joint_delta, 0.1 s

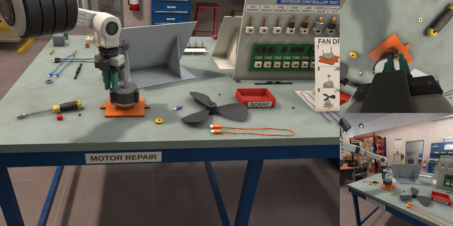R joints -52 85 109 97 -82 -72 147, 777 24 987, 0 0 -100, 24 97 0, 19. Torso joints 565. Base. Camera -205 -300 1479, 86 9 -51, 12 -99 4

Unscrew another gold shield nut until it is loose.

R500500500500500500499481 B500500500
